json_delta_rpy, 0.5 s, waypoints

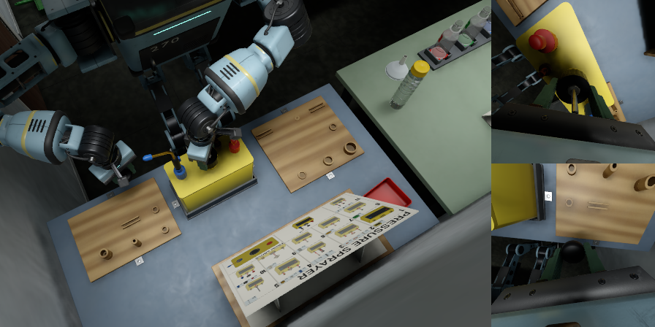R 379 -329 162, 0 2 -100, 32 -95 -2, 40. L 470 -102 226, 0 0 -100, 73 -69 0, 57. Base. Camera 895 -215 1141, -35 20 -92, 49 87 0

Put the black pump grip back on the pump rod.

{"right": {"position": {"x": 0.0, "y": 0.1, "z": 0.2}, "rotation": {"roll": 0.2, "pitch": 0.0, "yaw": 0.0}, "grip": 0.28}, "left": {"position": {"x": 0.2, "y": 0.1, "z": -3.5}, "rotation": {"roll": -0.5, "pitch": 0.0, "yaw": -41.6}, "grip": 0.43}, "base": {"forward": 0.2, "left": -0.1, "turn_left": 0.0}}
